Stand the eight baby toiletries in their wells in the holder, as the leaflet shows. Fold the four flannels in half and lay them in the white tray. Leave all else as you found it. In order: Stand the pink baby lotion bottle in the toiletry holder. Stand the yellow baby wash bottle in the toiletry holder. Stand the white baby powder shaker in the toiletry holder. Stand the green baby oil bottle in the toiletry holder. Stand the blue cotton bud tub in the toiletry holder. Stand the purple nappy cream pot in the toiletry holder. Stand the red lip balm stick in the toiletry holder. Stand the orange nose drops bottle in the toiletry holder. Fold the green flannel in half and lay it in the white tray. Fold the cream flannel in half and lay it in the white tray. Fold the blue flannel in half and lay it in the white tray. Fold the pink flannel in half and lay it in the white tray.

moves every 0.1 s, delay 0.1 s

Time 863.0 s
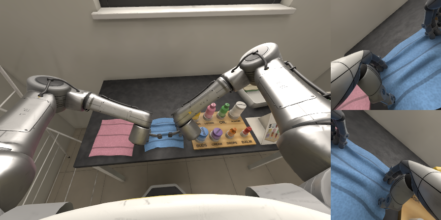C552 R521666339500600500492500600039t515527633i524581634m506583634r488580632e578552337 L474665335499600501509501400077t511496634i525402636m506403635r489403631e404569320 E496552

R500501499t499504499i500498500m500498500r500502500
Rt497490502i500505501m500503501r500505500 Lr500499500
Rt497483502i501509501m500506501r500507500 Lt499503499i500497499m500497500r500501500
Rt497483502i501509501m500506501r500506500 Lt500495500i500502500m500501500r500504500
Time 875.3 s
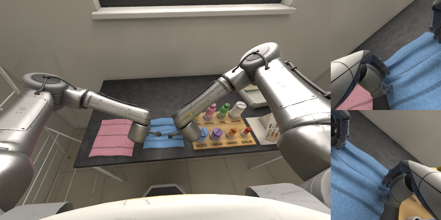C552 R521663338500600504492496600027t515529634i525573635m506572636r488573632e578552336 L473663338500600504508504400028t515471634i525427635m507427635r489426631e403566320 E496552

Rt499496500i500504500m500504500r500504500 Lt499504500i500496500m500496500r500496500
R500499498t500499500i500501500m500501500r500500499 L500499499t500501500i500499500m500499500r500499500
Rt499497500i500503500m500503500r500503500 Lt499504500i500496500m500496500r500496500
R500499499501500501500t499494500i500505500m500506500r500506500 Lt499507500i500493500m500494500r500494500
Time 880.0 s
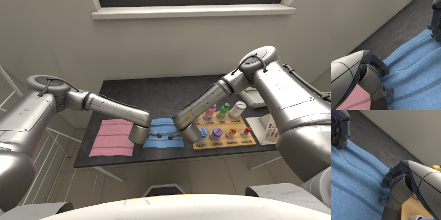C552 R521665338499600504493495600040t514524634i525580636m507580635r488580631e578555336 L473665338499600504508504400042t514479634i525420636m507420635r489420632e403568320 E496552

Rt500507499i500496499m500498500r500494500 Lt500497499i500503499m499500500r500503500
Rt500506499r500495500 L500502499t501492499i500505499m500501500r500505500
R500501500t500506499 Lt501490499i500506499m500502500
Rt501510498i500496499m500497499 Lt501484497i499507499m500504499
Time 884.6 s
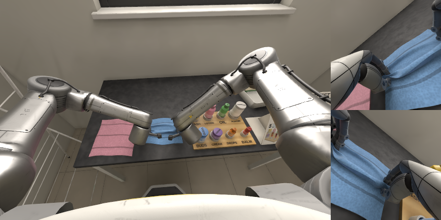C552 R521666338499600505492495600004t518545632i524564634m507567635r489562632e578555336 L473666338500600506508506400006t518455631i524434635m506431635r489437631e404569320 E496552

R500502499t500509497 Lt500491497
Rt500509496 Lt500491497
Rt500510496r500499499 Lt500491497
Rt500510497 Lt500491497
Rt500510497 Lt500491497
Rt500510497 Lt500491496
Rt500510496i500492498 Lt500491496
Rt500510496 Lt500491496r500501500
Rt500510496r500499500 Lt500491497
Rt500510496i499492497m499494498 Lt500491497
R500500499t500510496 L499501498t500491497
R500498499t500510496 L499499498t500491497
R500495499499501500500t500510496 L499496498499501500500t500491497
R500491499t500510496 L499492499t500491497
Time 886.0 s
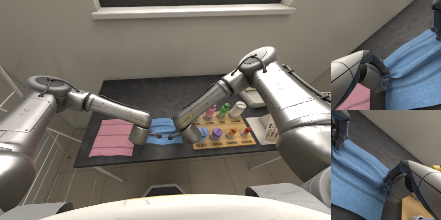C552 R521665338499600505493495600003t518545632i525564635m506566635r489561631e578554336 L473665337500600505508505400005t518455632i524435635m506432635r489438631e403568320 E496552

R500488499500501500500t500510496 L500489500499501500500t500491497
R500487498t500510496 L501487500t500491497m500505499
R500486498500502499500t500510496 L501486500500502500500t500491496
R500486500t500510496 L500486500t500490496
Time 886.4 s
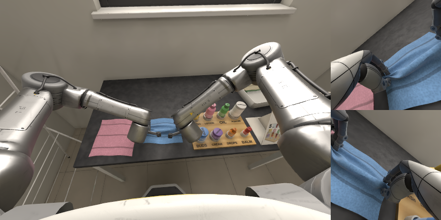C552 R521660338500600504494496600003t518545632i525564635m506565634r489561631e579550336 L474660338500600504506504400005t518455632i524434635m506433635r489438631e402564321 E496552

R499487500499501500500t500511496 L499486500499501500500t500490496i499509497m500505498r500501500
R499487499499501500500t500511496 L500486500499501500500t500490496
R500486499499501500500t500511496 L500487500t500490496
R501486500t500511496 L500487501499501500500t500490496
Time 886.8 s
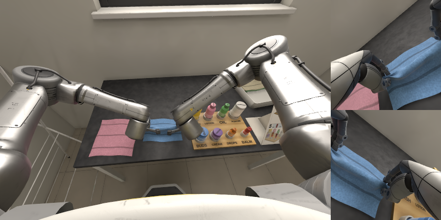C552 R521654338500600503496497600003t518545632i525564635m506565634r489561631e579545336 L473655338500600503504503400005t518455632i524435635m507434635r489439631e401559321 E496552

R500487501t500511496 L500487501t500490496
R499487501499501500500t500511496 L500487500t500490496
R500487501t500511496i499491497 L500486500t500490496
R500486501t500511496 L500486500499501500500t500490496
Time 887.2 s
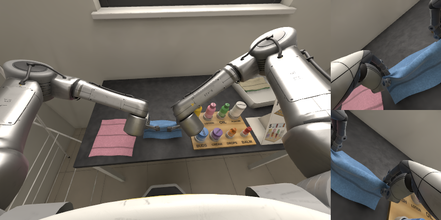C552 R520649339500600502498498600003t518545632i525564635m506565634r489561631e581540336 L473649339500600502503502400005t518455632i524435635m507434635r489439631e400554321 E496552

R500486502t500511496m500495499 L500487501t500490496
R500487502499499500500t500511496 L500487501t500490496
R500487502t500511496r500499500 L500486500t500490496
R500486502t500511496i498491497 L500486500499499500500t500490496
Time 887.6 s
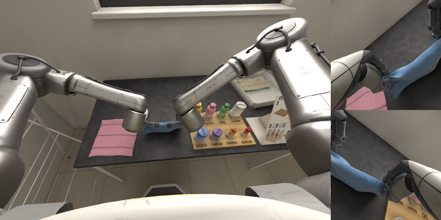C552 R521642340500600501497499600003t518545632i525564635m506564635r489560631e582535335 L473643339500600502503502400005t518455632i524435635m507434635r489439631e399549321 E496552

R500486501t501512496m500495498 L500487500t500490496
R499487501499500500500t501512496 L500487501499500500500t500490496
R500487502t501512495r500499500 L500487500t500490496
R500486502t501512495i499490497 L500486500t500490496
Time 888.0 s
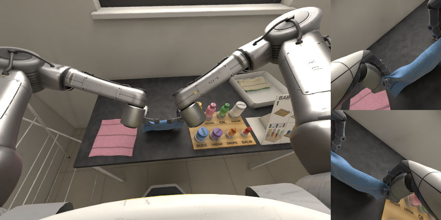C552 R520637341500600500497500600003t518545632i525564635m506564635r489560631e583529334 L473637340500600500503500400005t518455632i524435635m507434635r489439631e398545321 E496552

R500488501t501512495 L500488500t500490496
R500491501t501512495 L500490500499500500500t500490496
R500493501t501512495 L500493499t500490496
R500495501t501512495 L500495499t500490496
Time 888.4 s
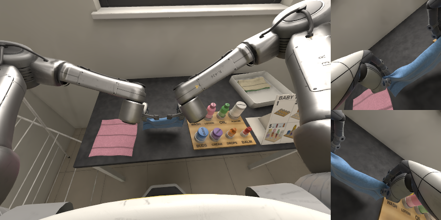C552 R520633342500600500497500600003t518545632i525563635m506564635r489559631e584526333 L473633340500600499503499400005t518455632i524435635m507434635r489439631e397542321 E496552

R500498500499500500500t501512495m500495498e498494500 Lt500490496
R500499499t501512495e497497500 Lt500490496
Rt501513495 Lt500490496
Rt501513495 Lt500490496
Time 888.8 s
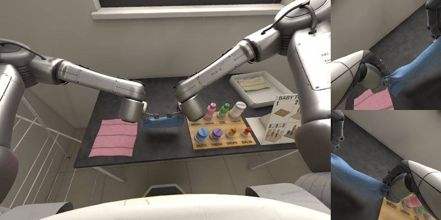C552 R520632342500600499497501600003t518544632i525563635m507564635r489559631e584524333 L473633340500600499503499400005t518455632i524435635m507434635r489439631e397542320 E496552

Rt501513495 Lt500490496
Rt501513495 Lt500490496
Rt501513495 Lt500490496
Rt501513495 Lt500490496
